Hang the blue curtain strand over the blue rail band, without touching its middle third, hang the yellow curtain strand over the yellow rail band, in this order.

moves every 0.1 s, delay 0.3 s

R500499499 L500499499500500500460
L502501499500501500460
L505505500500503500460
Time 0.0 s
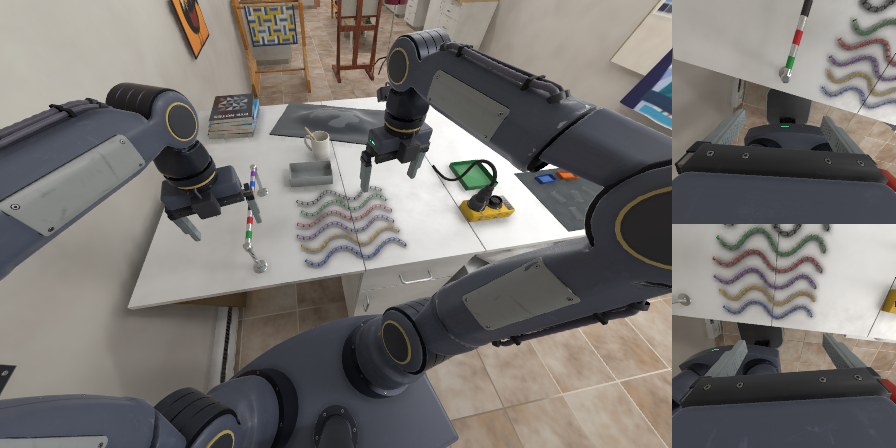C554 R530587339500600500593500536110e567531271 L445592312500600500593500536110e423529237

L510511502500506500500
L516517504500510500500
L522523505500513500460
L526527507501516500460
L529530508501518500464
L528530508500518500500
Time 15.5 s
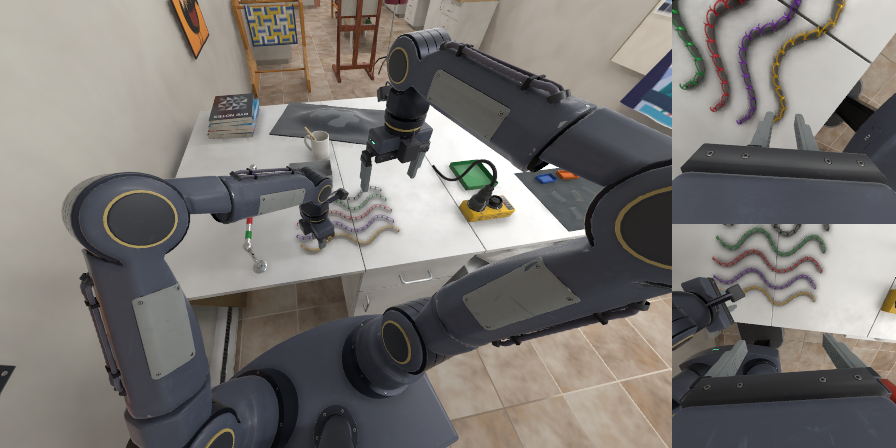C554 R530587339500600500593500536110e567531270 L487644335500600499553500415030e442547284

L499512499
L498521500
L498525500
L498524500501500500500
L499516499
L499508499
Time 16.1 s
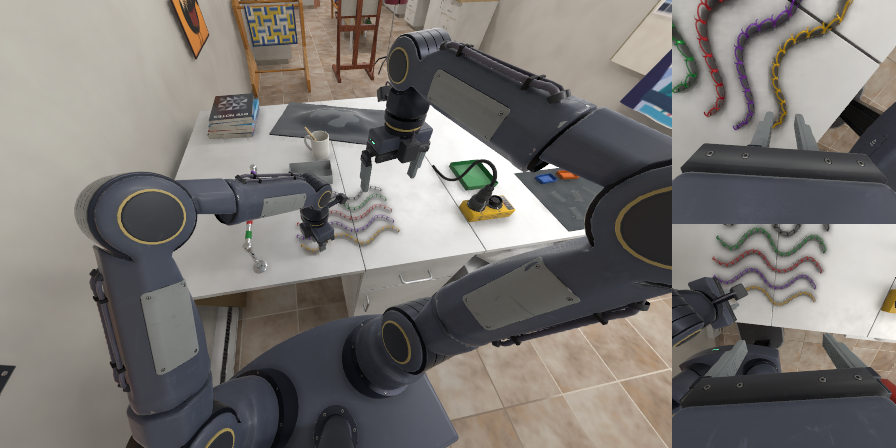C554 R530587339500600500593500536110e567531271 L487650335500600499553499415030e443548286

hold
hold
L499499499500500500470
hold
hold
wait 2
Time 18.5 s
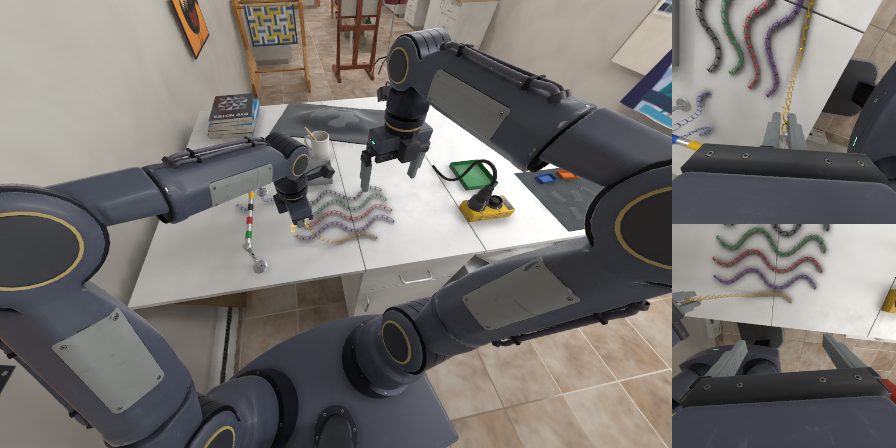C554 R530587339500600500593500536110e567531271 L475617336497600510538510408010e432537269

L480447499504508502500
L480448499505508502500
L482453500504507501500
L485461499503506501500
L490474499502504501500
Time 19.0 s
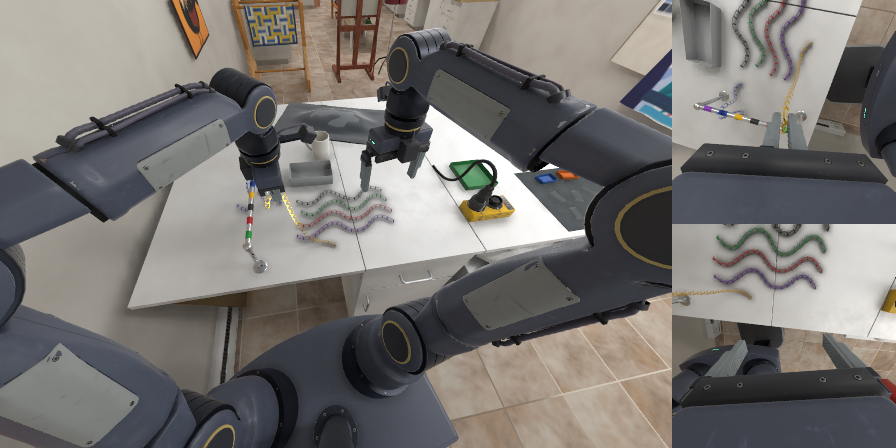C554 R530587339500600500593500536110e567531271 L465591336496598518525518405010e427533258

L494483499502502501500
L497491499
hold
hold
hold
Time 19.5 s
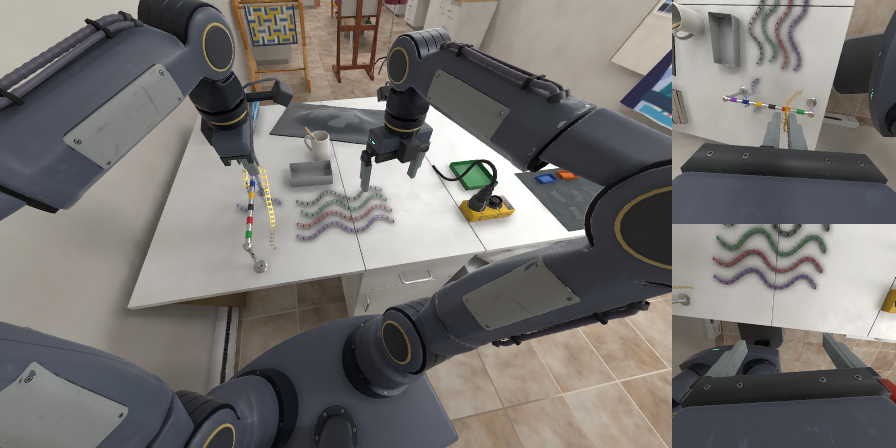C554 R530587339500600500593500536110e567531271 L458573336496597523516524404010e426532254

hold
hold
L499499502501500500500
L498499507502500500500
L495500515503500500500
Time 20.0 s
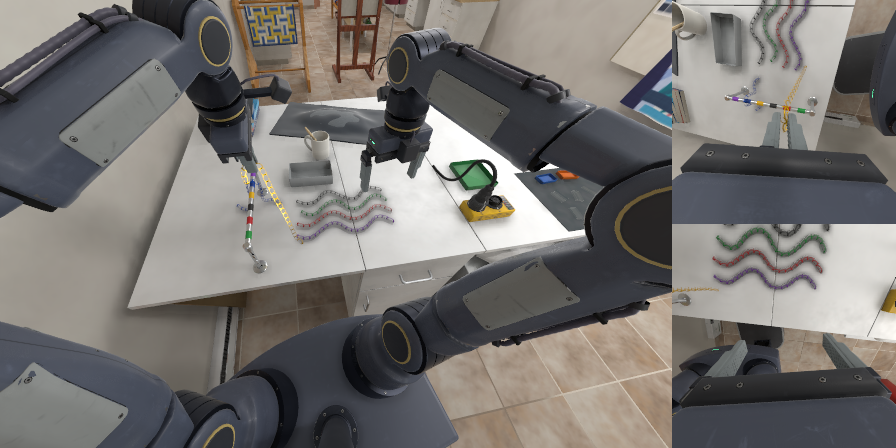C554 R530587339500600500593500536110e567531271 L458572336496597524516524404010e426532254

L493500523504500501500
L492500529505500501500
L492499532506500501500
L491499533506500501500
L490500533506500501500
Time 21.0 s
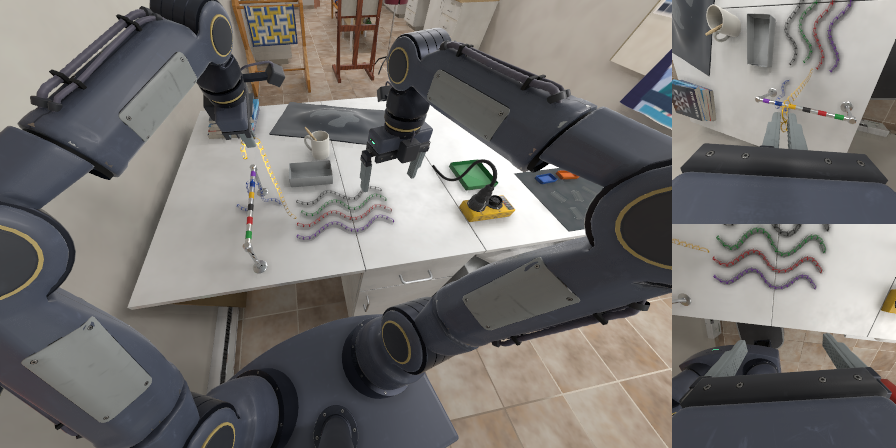C554 R530586339500600500593500536110e567531271 L452573360494593536515536408010e429537268

L469533501499500499500
L466537495498501499500
L464538493497500498500
L461535492497500497500
L458530491497500496500
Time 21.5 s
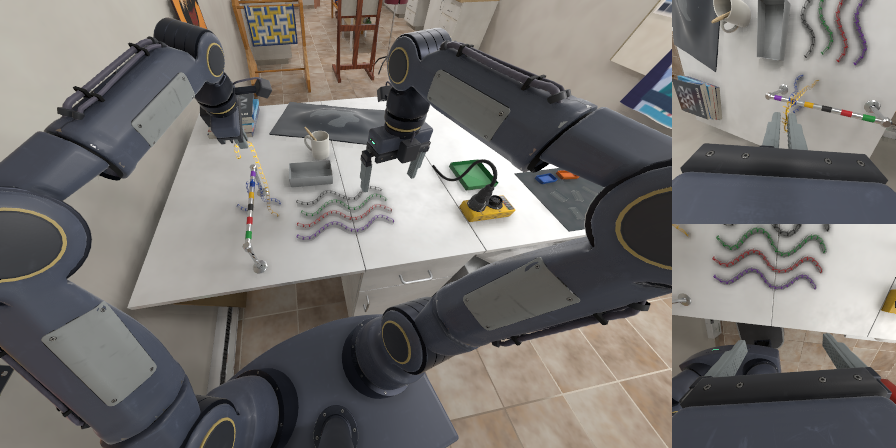C554 R530587339500600500593500536110e567531270 L441583369494592539515540409010e425540271

L457526491497500495500
L457526491497500494500
L463530492497501493500
L468535493497501492500
L476540495498500492500
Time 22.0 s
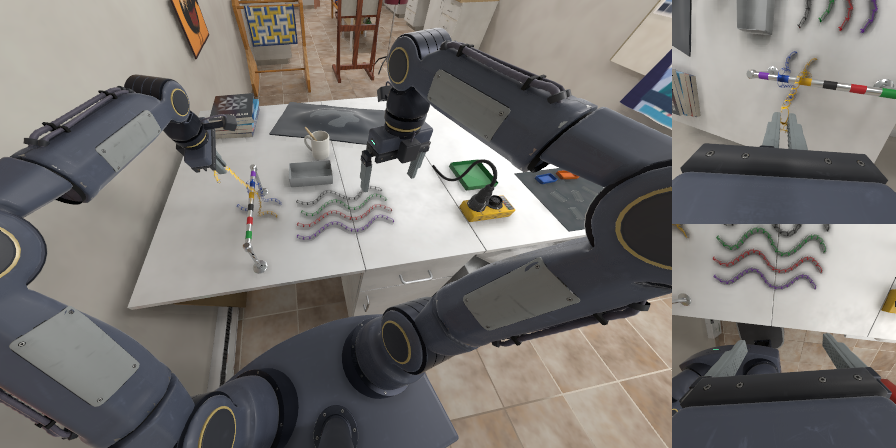C554 R530586339500600500593500536110e567531270 L421600366499594534517534407010e413543268

L481544495498500491500
L491545497497501491500
L498544498497501491500
L507540500497501492500
L514536501496501493500
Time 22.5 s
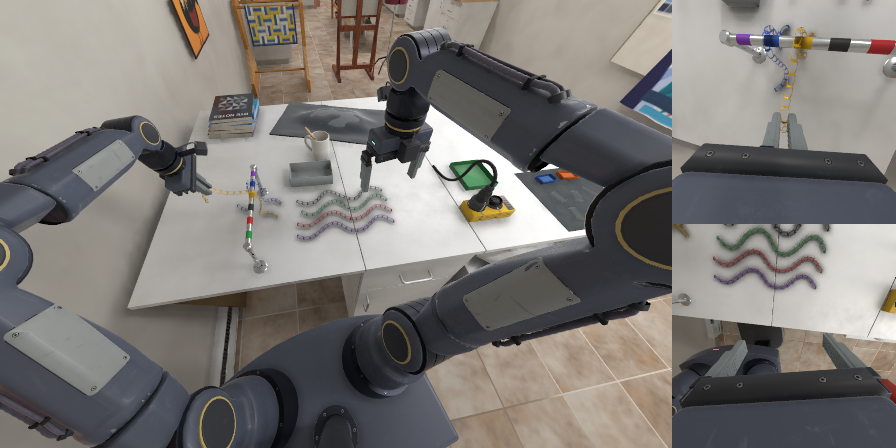C554 R530586339500600500593500536110e568531270 L406619363513595530520527406010e402550268

L520531502496501494500
L521525503497501495500
L520518502498501496500
L516513501498501497500
L511507500
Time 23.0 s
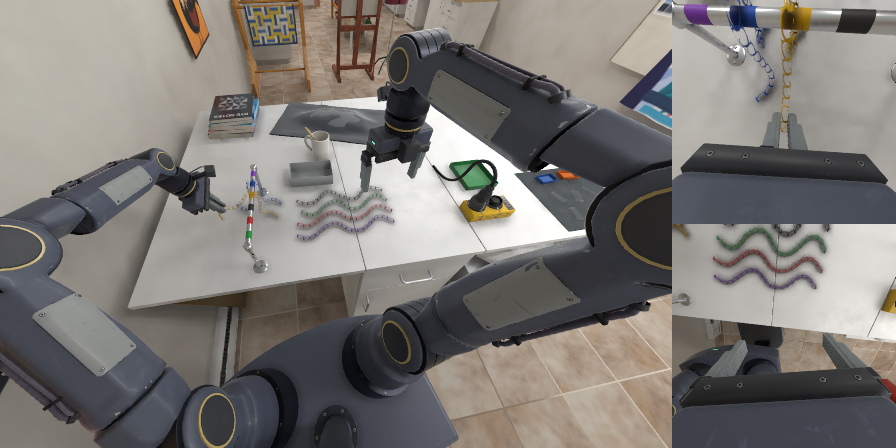C554 R530586339500600500593500536110e568531270 L410639364527594523521517404010e397560276

L506503500499501499500
hold
hold
L500500499
hold
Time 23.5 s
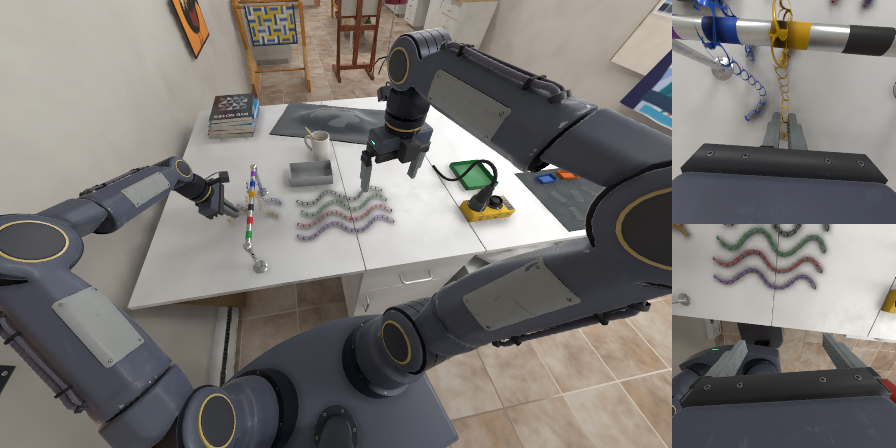C554 R530586339500600500593500536110e568531270 L417646365531593519521513403010e397563280

hold
hold
L500499499500500500530
hold
hold
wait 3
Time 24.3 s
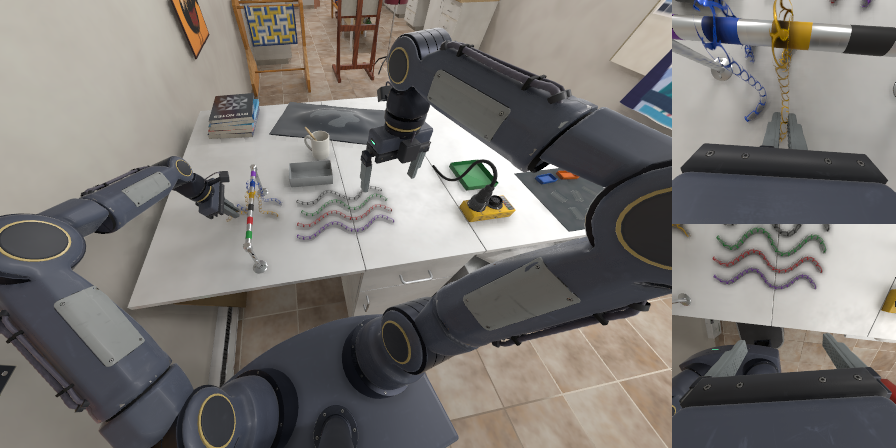C554 R530586339500600500593500536110e568531270 L417646365532593519520513403010e397564280

hold
hold
L499496498
L497491497
L495481494
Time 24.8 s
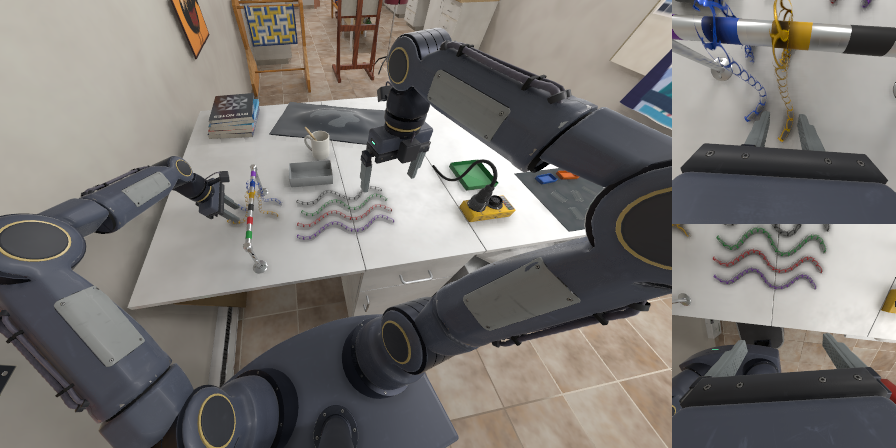C554 R530586339500600500593500536110e568531270 L417646365532593519520513403040e397564280

L493469491
L494460485500500500520
L496453479
L499451474
L501453473
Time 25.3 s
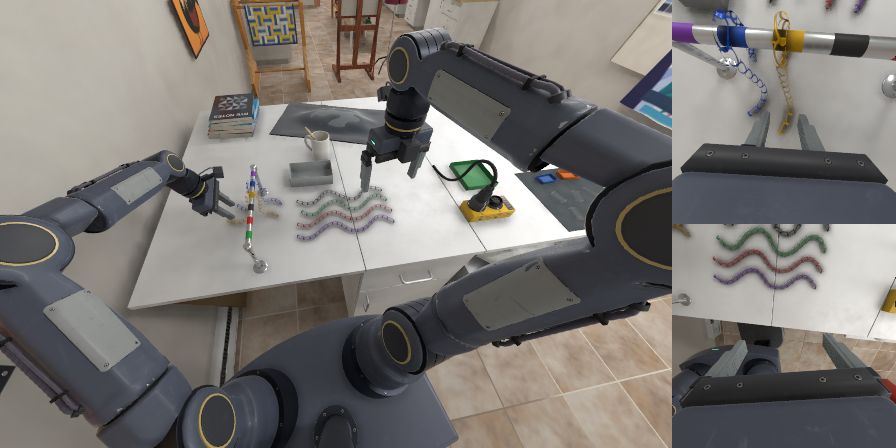C554 R530586339500600500593500536110e568531270 L415639363531593519520513403040e397560277

L502461477500500500500
L502472483
L501485490
R500500499 L500493496
hold
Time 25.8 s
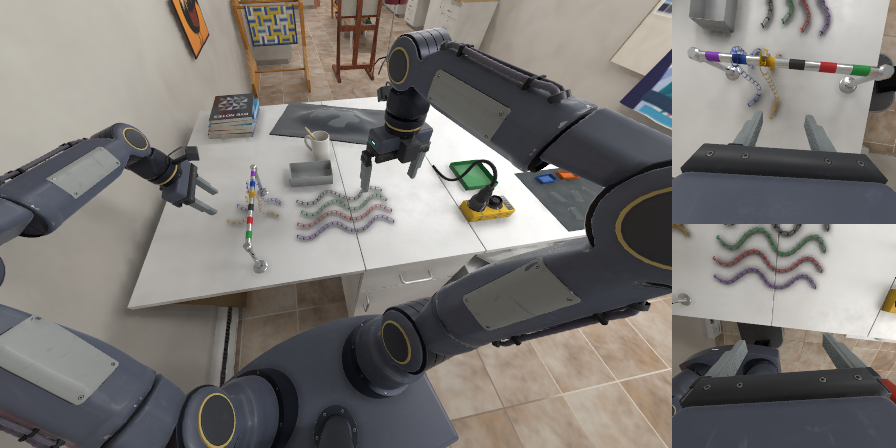C554 R530586339500600500593500536110e568531271 L414616352531593520520514403060e399548263

hold
hold
hold
hold
hold
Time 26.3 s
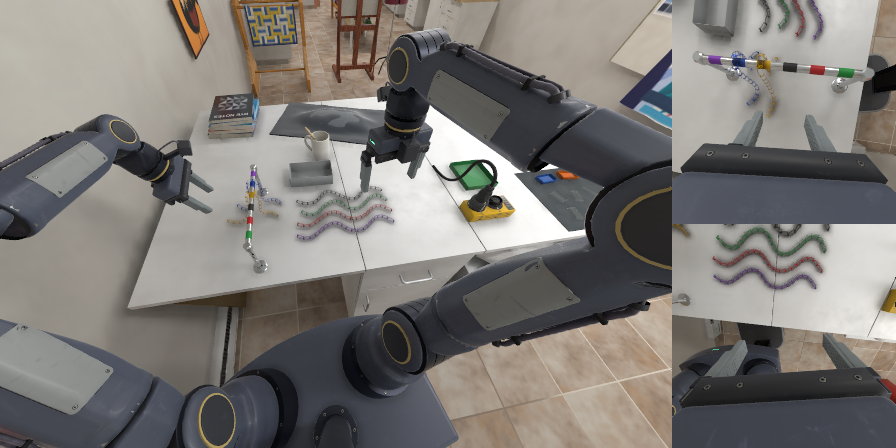C554 R530587339500600500593500536110e568531270 L414612349531593519520513403060e400546260

hold
hold
hold
hold
hold
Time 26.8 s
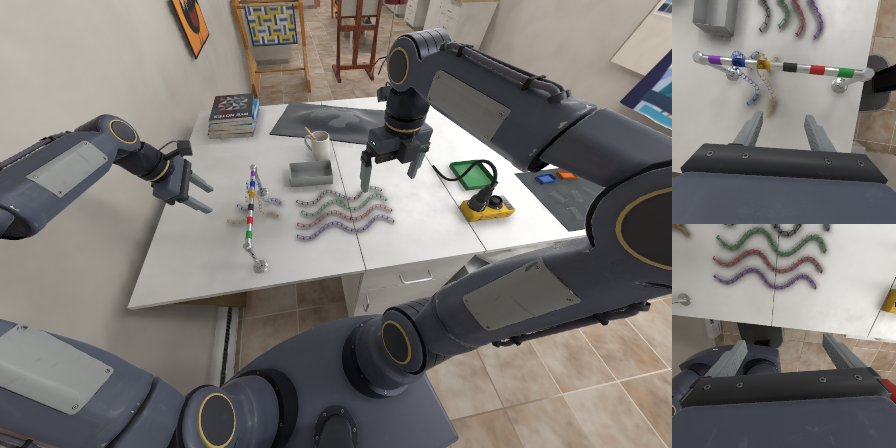C554 R530587339500600500593500536110e568531270 L414612349531593519520513403060e400546260

done
